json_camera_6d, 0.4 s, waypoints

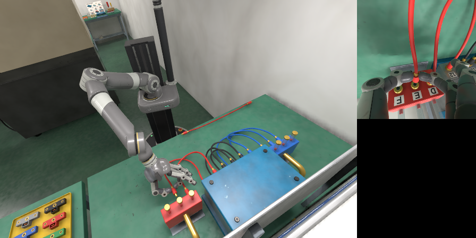R -21 314 723, 51 78 35, 83 -56 5, 10, tips 0 -19 157, 30 93 177, 0 15 160, -30 93 177. Base. Camera 811, -12 -71 -70
{"arm": {"position": [-0.021, 0.314, 0.723], "rotation": [-0.232, -0.262, 0.937, 0.826, -0.562, 0.047], "gripper": 0.010, "thumb": [0.000, -0.019, 0.157], "index": [0.030, 0.093, 0.177], "middle": [0.000, 0.015, 0.160], "ring": [-0.030, 0.093, 0.177]}, "base": [0.000, 0.000, 0.000]}

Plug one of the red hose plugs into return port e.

{"arm": {"position": [-0.020, 0.316, 0.720], "rotation": [-0.235, -0.273, 0.933, 0.827, -0.560, 0.045], "gripper": 0.000, "thumb": [0.000, -0.012, 0.153], "index": [0.030, 0.093, 0.177], "middle": [0.000, 0.002, 0.152], "ring": [-0.030, 0.093, 0.176]}, "base": [0.000, 0.000, 0.000]}
